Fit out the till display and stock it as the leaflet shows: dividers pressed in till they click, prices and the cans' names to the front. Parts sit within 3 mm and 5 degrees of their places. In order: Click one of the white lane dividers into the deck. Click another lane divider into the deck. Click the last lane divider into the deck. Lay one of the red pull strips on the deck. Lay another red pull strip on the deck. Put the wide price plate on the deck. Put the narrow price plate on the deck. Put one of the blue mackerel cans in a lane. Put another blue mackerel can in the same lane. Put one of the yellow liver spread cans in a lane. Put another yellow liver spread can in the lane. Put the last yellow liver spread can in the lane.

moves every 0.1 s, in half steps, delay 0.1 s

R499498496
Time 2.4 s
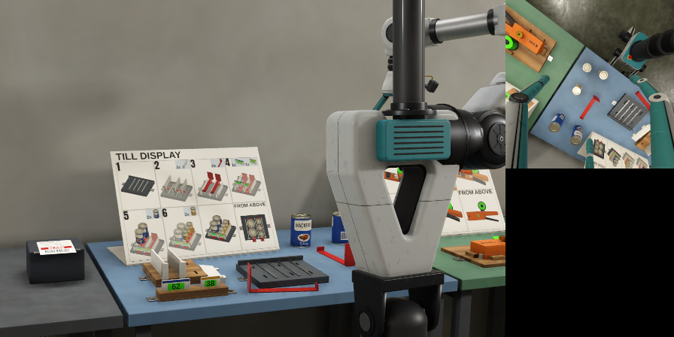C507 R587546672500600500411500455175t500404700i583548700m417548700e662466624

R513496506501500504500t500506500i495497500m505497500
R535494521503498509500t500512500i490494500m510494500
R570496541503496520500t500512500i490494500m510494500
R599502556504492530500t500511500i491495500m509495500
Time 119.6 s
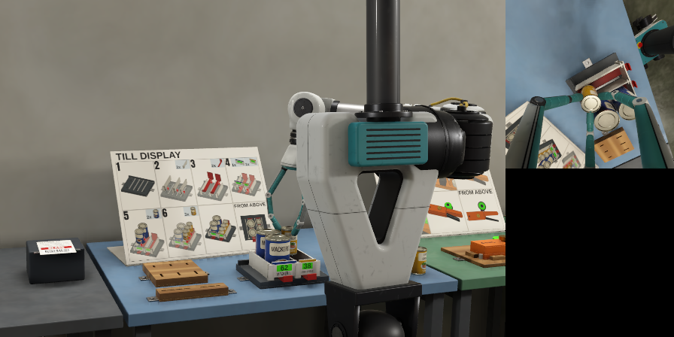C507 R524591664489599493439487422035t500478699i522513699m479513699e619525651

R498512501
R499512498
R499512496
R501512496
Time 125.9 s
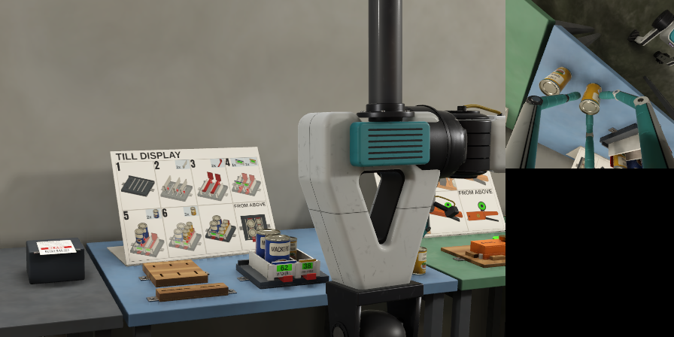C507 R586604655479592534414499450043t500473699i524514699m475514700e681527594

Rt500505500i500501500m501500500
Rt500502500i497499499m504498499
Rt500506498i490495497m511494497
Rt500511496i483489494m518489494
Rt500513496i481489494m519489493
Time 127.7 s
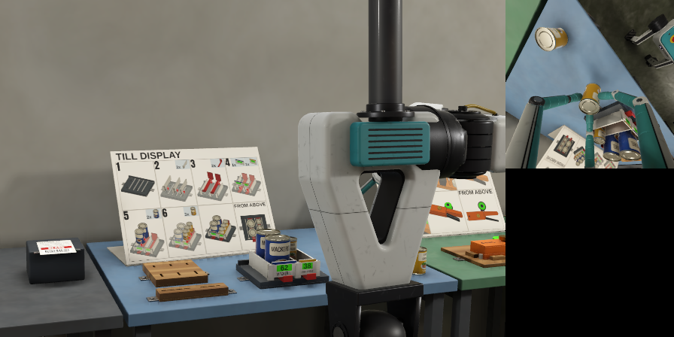C507 R566591654473592527427499432036t500477699i522512699m478512699e671526612

R367466496500452500500
R372468497500454500500
R380470496500460500500
R395484497500468500500
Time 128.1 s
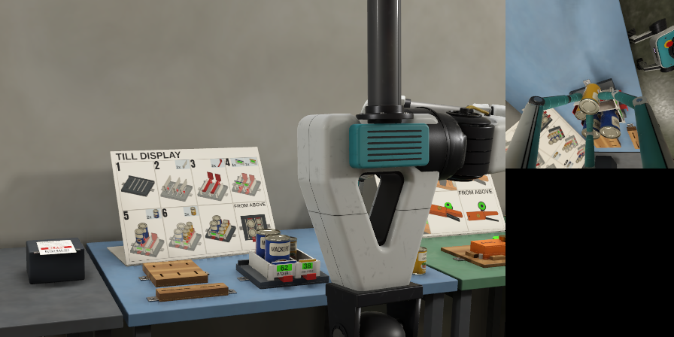C507 R545586653468593519448499415036t500477699i522512699m478512699e655524630

R413498495500476500500
R444514497
R471522496501492502500
R490518497
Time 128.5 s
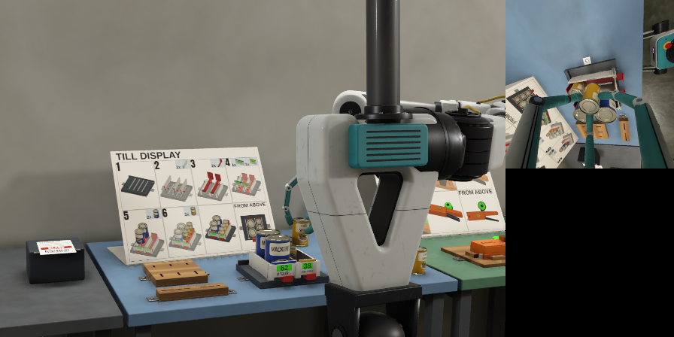C507 R529585653466593513462499407036t500477699i522512699m478512699e642523640

R499510496
hold
hold
hold
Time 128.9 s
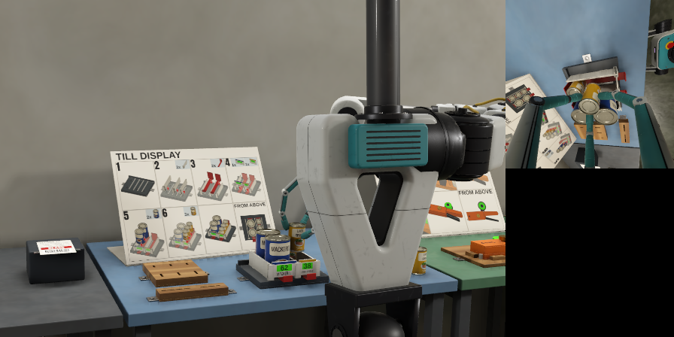C507 R528588653465593513464499407036t500477699i522512699m478512699e642524641

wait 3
R497498499499500498500
R497498503
R496500508499498498500
R496502506
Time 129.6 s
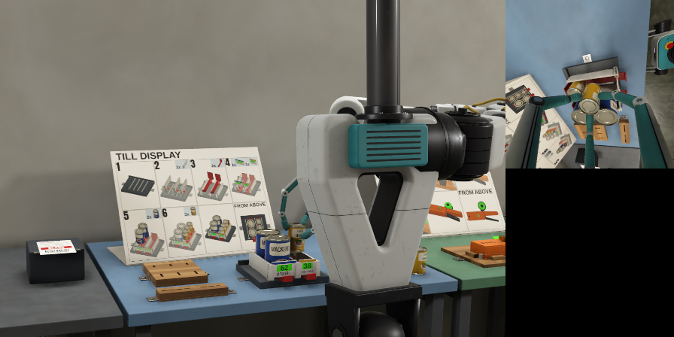C507 R528588653466593512464499407036t500477699i522512699m478512699e641524641

R497506503
R498510501
R499512498
R501512497
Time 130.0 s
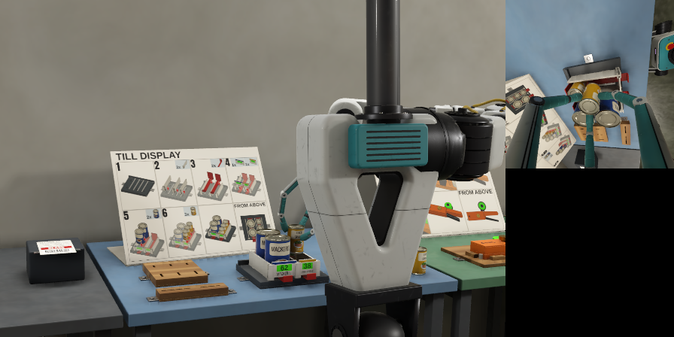C507 R528590654466593512464499407036t500477699i522512699m478512699e641525641

R501512496
R501512497
R499512498
R499512498
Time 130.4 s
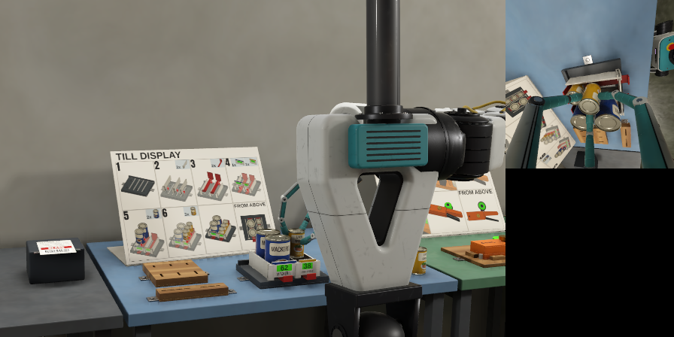C507 R528592654466593512464499407036t500477699i522512699m478512699e641526641

R499512498
R499512496
R499512496
R499512496
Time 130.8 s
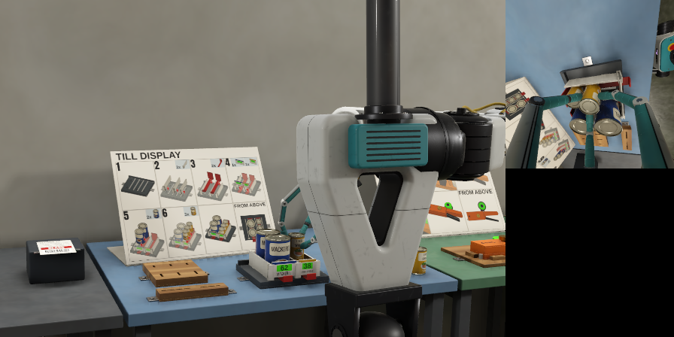C507 R528595654466593512464499407036t500477699i522512699m478512699e641527641

R499512496
R499512498
R499512498
R499510498
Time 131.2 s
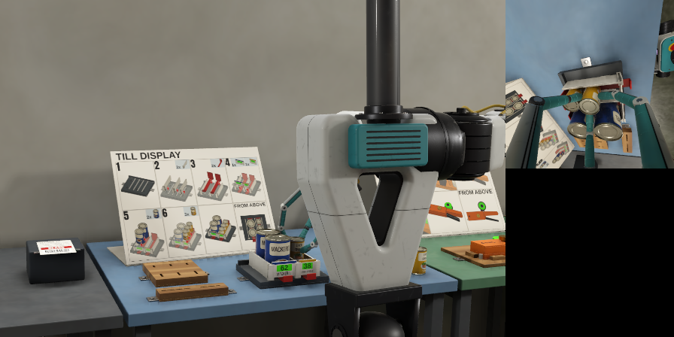C507 R528597654466593512464499407036t500477699i522512699m478512699e641528641

R499508496
R501506496
hold
hold
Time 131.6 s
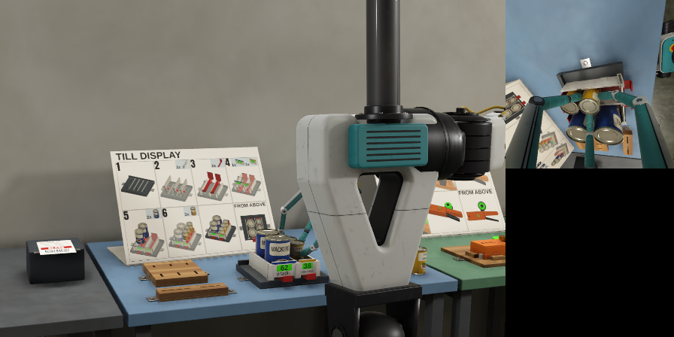C507 R528599654466593512464499407036t500477699i522512699m478512699e641528641

hold
Rt500510497i486492496m514492496
Rt500504499i495497499m505497499
Rt500499500i501500500m499500500
Rt500499500i501501500m499501500
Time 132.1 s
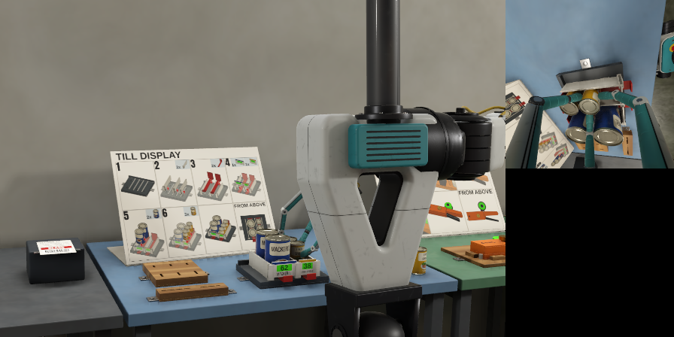C507 R528599654466593512464499407037t500477699i523513699m478513700e641528641

Rt500498500i501501500m499501500
Rt500498500i501501500m499501500
R497496499
R497478499
R499456498t500499500e499480496
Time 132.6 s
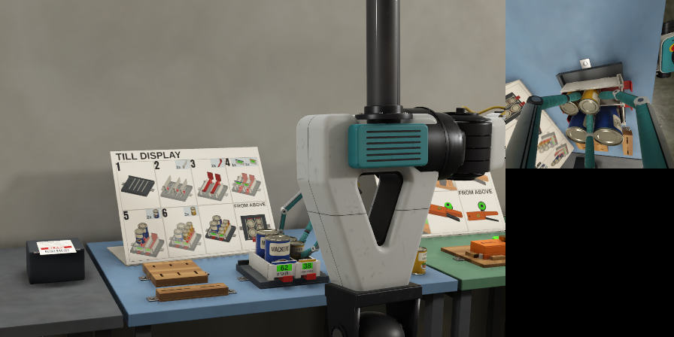C507 R528599654466593512464499407042t500474699i525514699m476514700e641528641

R501422497t500498500
R510398499499500498500
R542410504497500497500
R581438512492502496500
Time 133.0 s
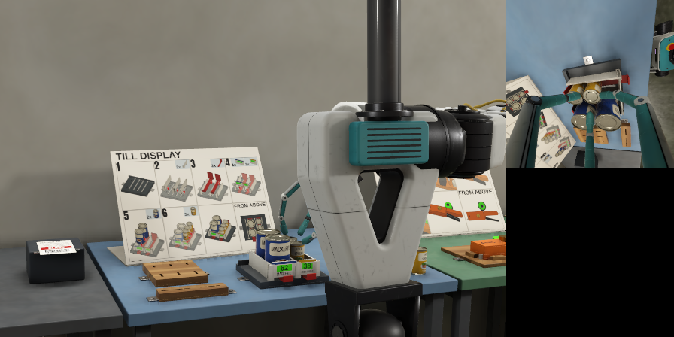C507 R528589654466593512464499407044t500472699i525514699m476514700e641524641

R614472517488502496500t500500501
R630494520485502495500m499500500
R635510520483502493500
R635516520482502492500
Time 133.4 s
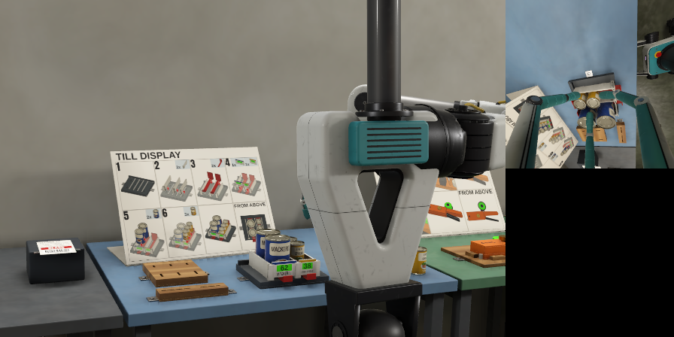C507 R544582657468594507463495407044t500471700i525514699m475514700e653524632

R635516522482502492500
R635516522482502492500
R635516522482502492500
R635516522482504492500
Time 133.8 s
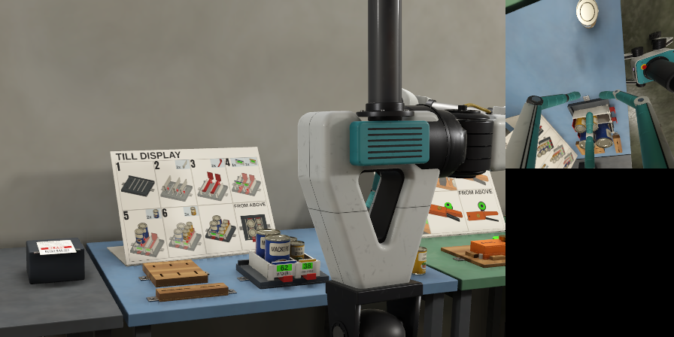C507 R567585660472596498462487409044t500472700i525514699m475514700e665526621

R633516521483504493500
R628516518485502493500
R614518515489502493500
R596522513492500494500
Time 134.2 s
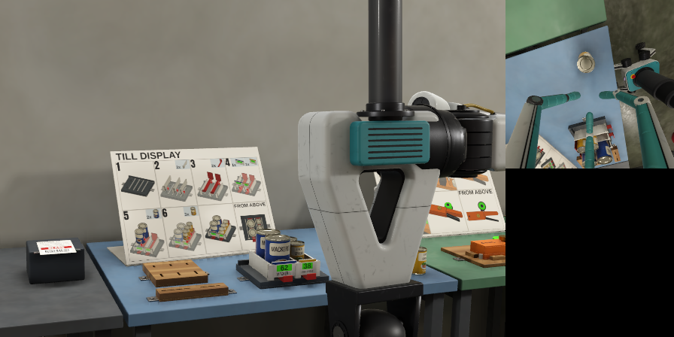C507 R589588664475596489460479411044t500472700i525514699m475514700e672526612

R565526509
R535530502
R513524500
hold
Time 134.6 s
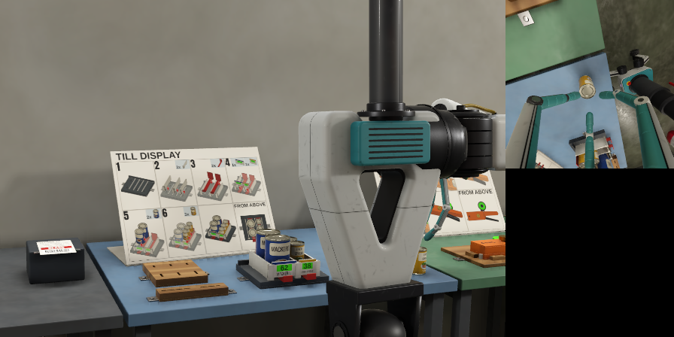C507 R602593666477596485459476412044t500472700i525514699m475514700e675526607

hold
hold
hold
R501516497500502500500t500498500i502501500m499501500
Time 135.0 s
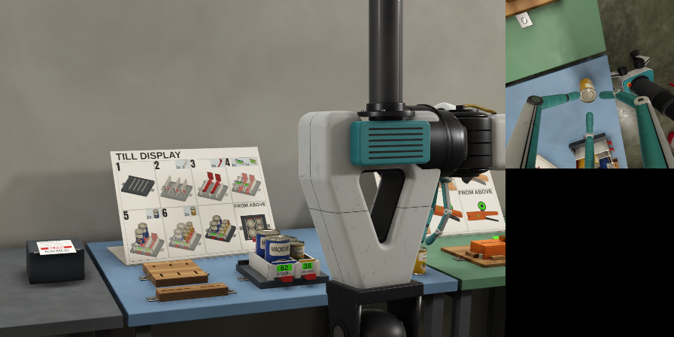C507 R602595666477596485459477412044t500472700i525514699m475514700e675526607

R502532499t500497500i503502500m498502500
R502542499
R500538500500502500500
R499526498m499500500
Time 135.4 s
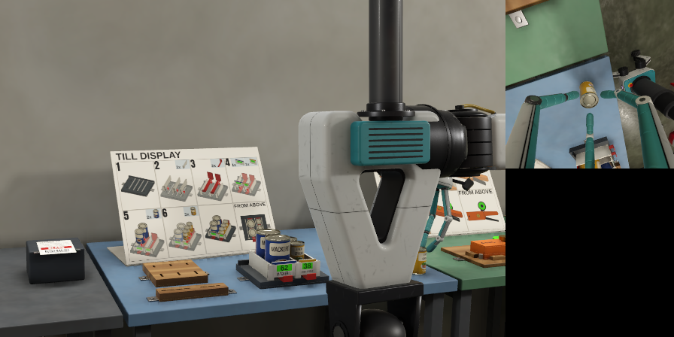C507 R603600666477596485458476412050t500469700i528516699m473516700e675527607

R499514496
hold
R499500496
hold
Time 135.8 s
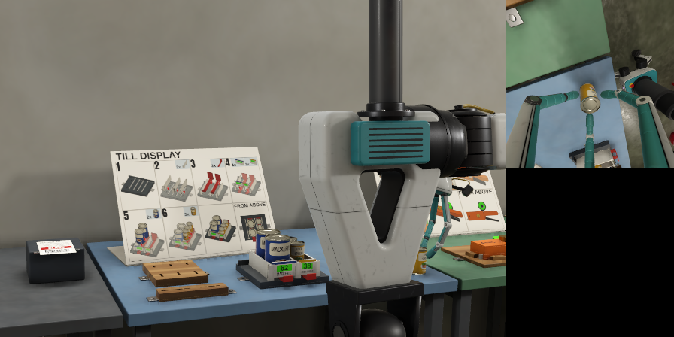C507 R603603666477596485458476412051t500469700i528516699m472516700e675527607

hold
Rt500506500i496498500m505497500
hold
Rt500506500i496498500m505497500
Rt500506500i496498500m505497500
Rt500502499i496498500m501500499
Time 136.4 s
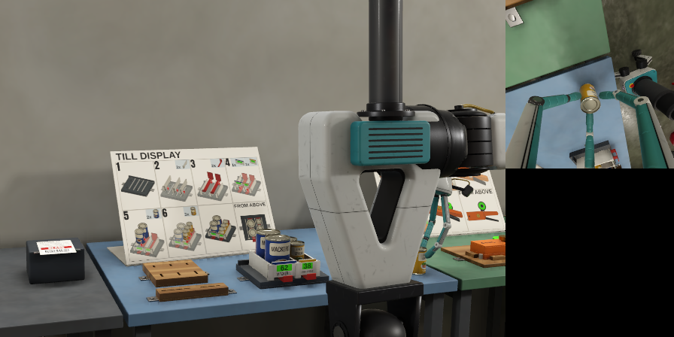C507 R603603666477596485458476412041t500474700i524514699m477513700e675527607

Ri496498500
Rt500505498i496497499m506496498
Rt500511498i491494497m513492497
Rt500512497i489493496m515491496
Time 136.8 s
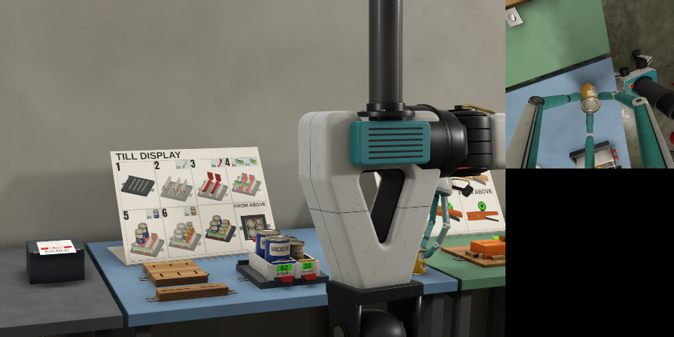C507 R603603666477596485458476412038t500476699i522513700m477513699e675527607

Ri488493496
hold
hold
R497476497t500510498
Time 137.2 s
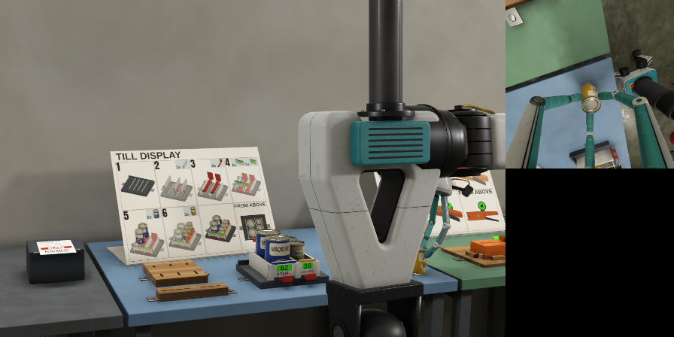C507 R603603666477596485458476412036t500478699i522513699m479513699e675527607

R490456495500502500500
R459440485500506500500
R422440472502512499500
R391450462502518499500t500511497i486492496m515491496
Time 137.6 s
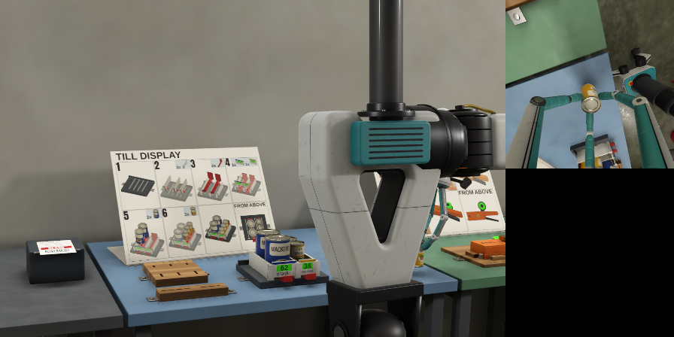C507 R599597665477596486456476413036t500478699i522513699m479513699e674527607

R376458457502522499500t500513497i484491495m517490495
R369466455500526500500t500514496i482490494m518489494
R367468454500528500500
R364470453499530498500
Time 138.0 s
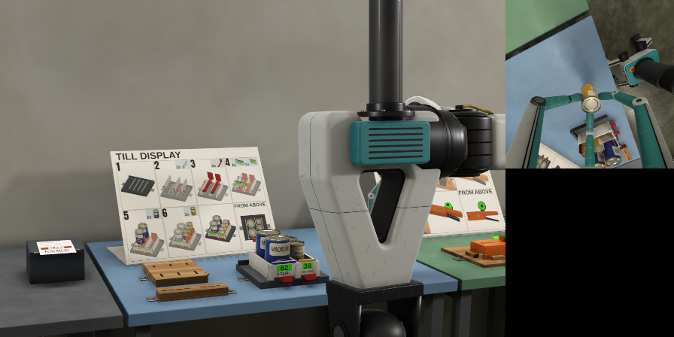C507 R580590659476597489445478419035t500478699i522513699m479513699e670527614

R364470453500530500500e440498570
R364472453500530500500e431494574
R367472454500528500500e424490574
R369472453500526500500
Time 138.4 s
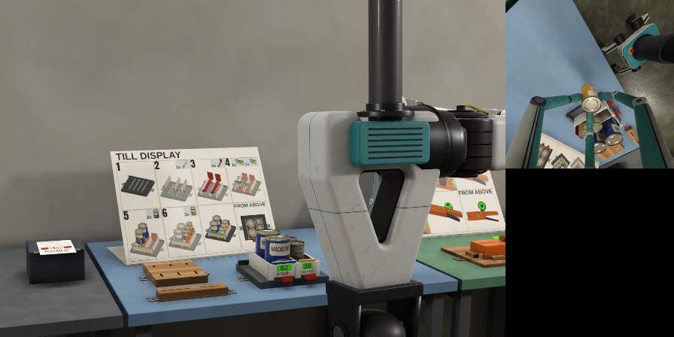C507 R558586652475597494432478430035t500478699i522513699m479513699e660527626

R374476456500524500500
R389486461500520500500
R408498467500514500500
R441514477
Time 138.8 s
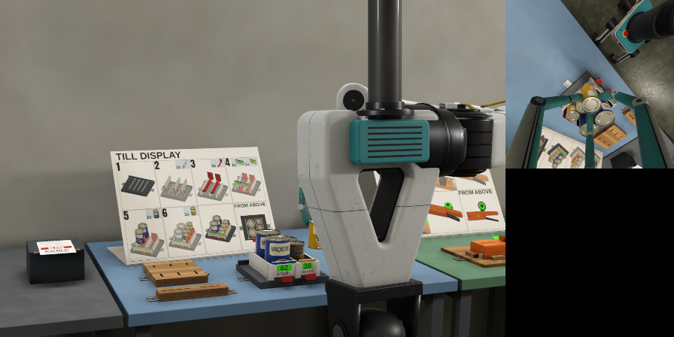C507 R538583646475597497424479439035t500478699i522513699m479513699e644526639

R469524485501504502500
R489522493
hold
hold
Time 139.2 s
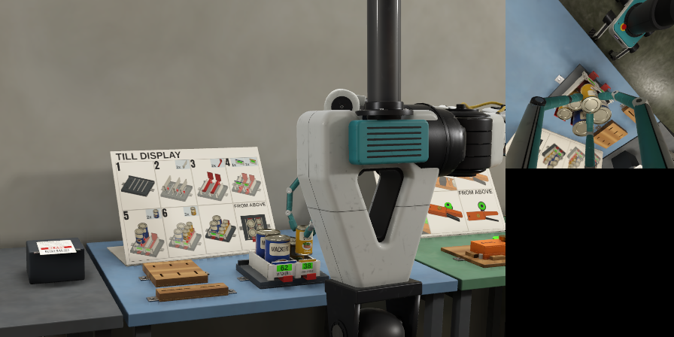C507 R532587644475597498422478441035t500478699i522513699m479513699e638527643

hold
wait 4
R498498501499500498500
R498500505499498498500
R496502508i481490493
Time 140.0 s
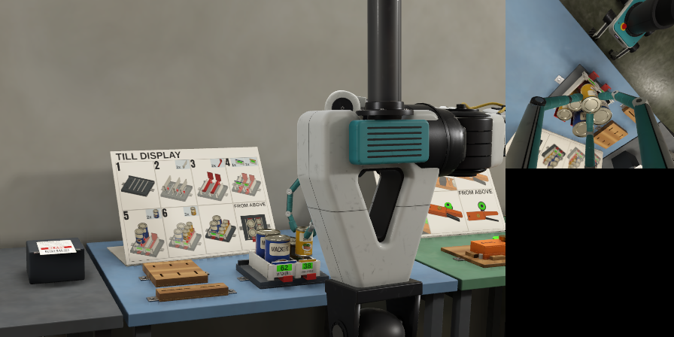C507 R532587644475597498422478441035t500478699i522513699m479513699e638527642

R498504505
R498506501
R497508499
R497510499
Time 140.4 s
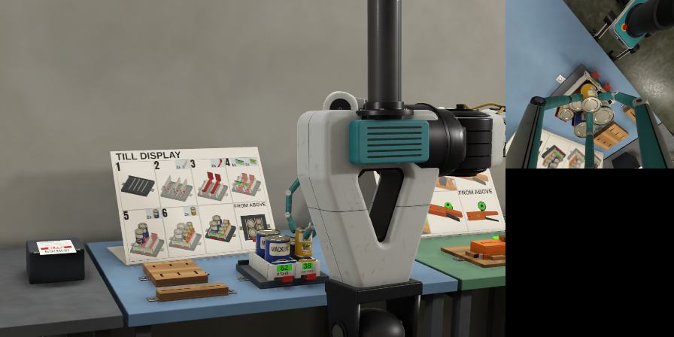C507 R532588645475597497423479440035t500478699i521513699m478512699e637527643

R499512498
R499512496i482490494m519491494
R501512496
R501512496
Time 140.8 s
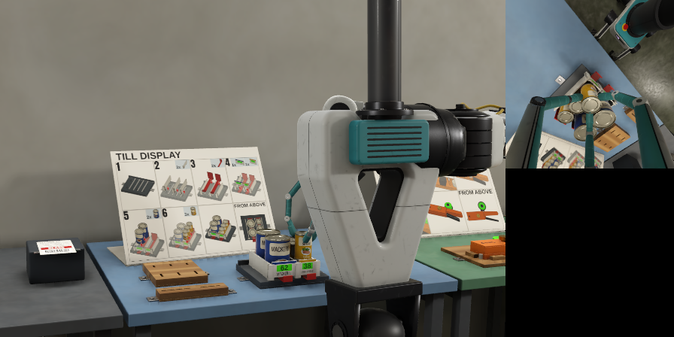C507 R532590645476597497423479440035t500478699i521513699m478512699e637528643

R501512496
R499512496
R499512496
R499512496
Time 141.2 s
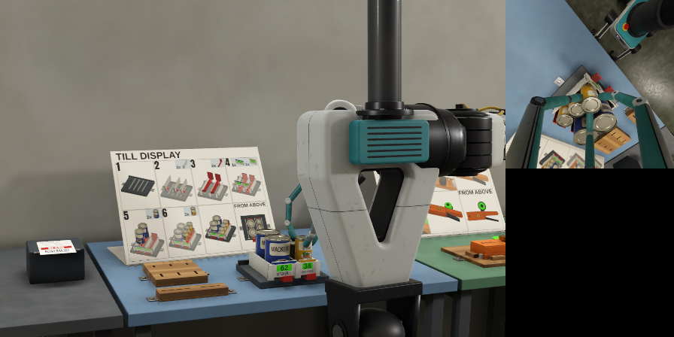C507 R532593645475597497423479440035t500478699i521513699m479513699e638529643

R499512498
R499512498
R499512498
R499512496
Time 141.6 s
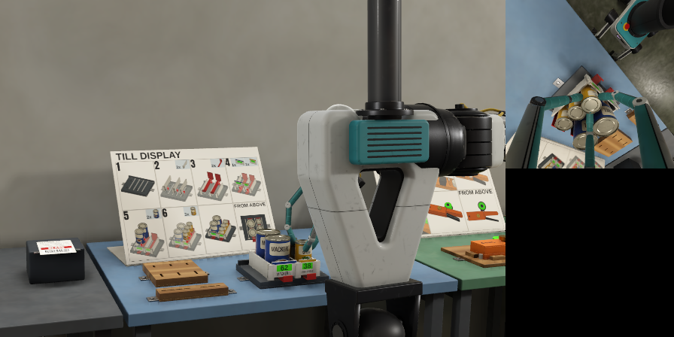C507 R532595645475597497423479440035t500478699i521513699m479513699e638530642

R499510496
R499508496
R499506498
R499504498
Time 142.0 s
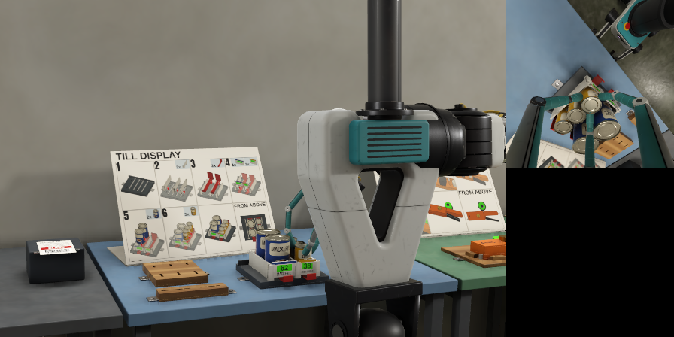C507 R532597645475597497423479440035t500478699i521513699m479513699e638531642

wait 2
Rt500510497i485491495m515492495
Rt500504499i494497498m506497498
Rt500499500i501500500m499500500
Rt500499500i501501500m499500500
Rt500498500i501501500m499501500
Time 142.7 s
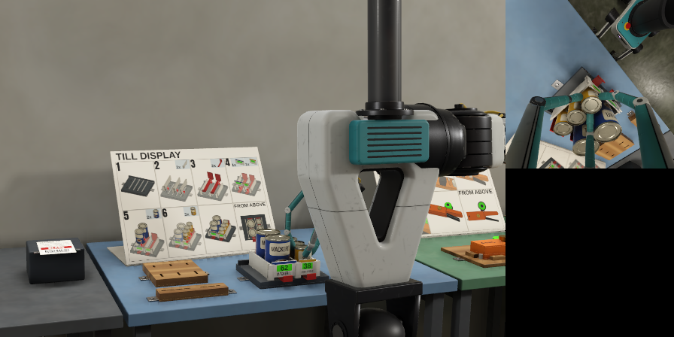C507 R532598645475597497423479440038t500477699i523514699m477514699e638531642

Rt500498500i501501500m498501500
R499494496e504492499
R499476496m499500500
R499452496t500498500m500499500
R494416500499500498500i499499500
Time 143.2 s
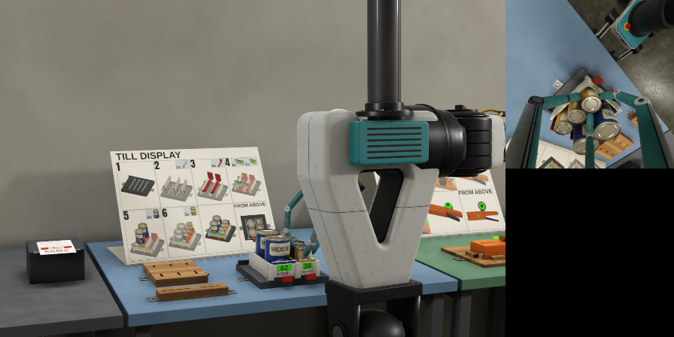C507 R532597645475597497423479440042t500475699i524515699m475515700e638530642

R486390503500500494500t500498500
R459382515501500485500i500499500
R427390526503500478500
R397414539503500471500e339434553
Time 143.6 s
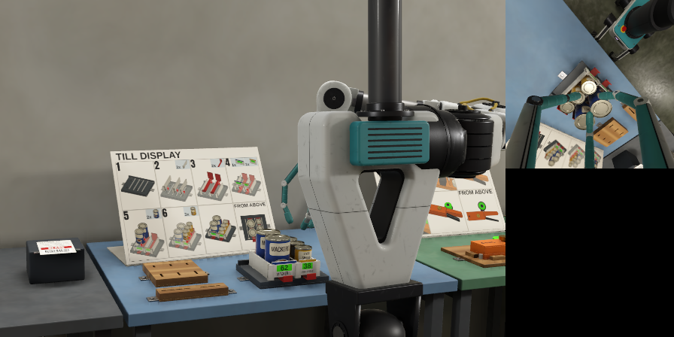C507 R529580647480598497422482440042t500473699i523514699m476514700e633525645

R382436544504500471500e324440543
R386456545503500473500e338450528
R399470538505500479500
R423484529504500486500
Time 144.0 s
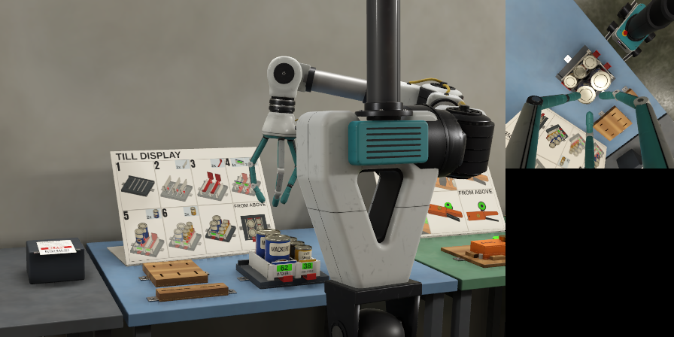C507 R512570654495600498420495440042t500473699i524514699m476514700e605515653

R448496521504500492500
R472500512
hold
R496498499
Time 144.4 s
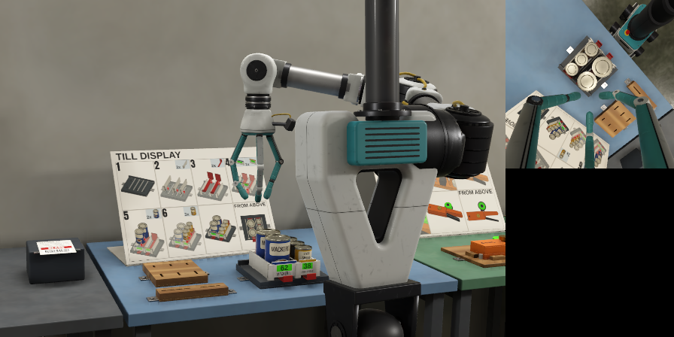C507 R504569658501600499420500440042t500473699i524514699m476514700e591512653

hold
hold
hold
hold
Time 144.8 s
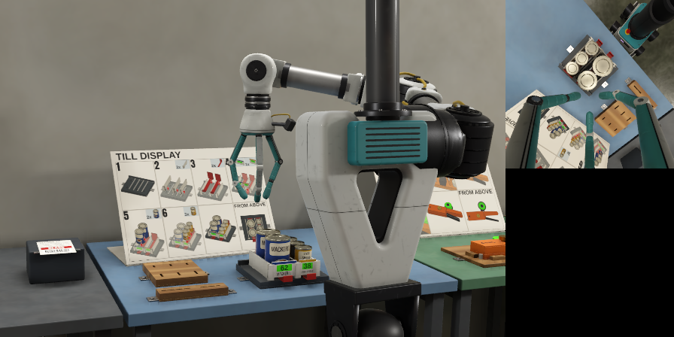C507 R503569658500600500420500440042t500473699i524514699m476514700e591512653

hold
hold
hold
hold
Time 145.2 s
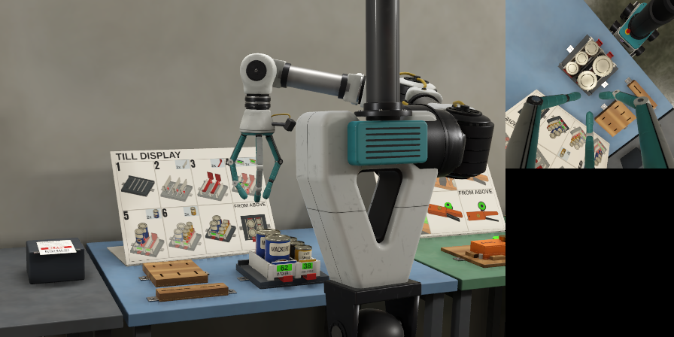C507 R503569658500600500420500440042t500473699i524514699m476514700e591512653

done
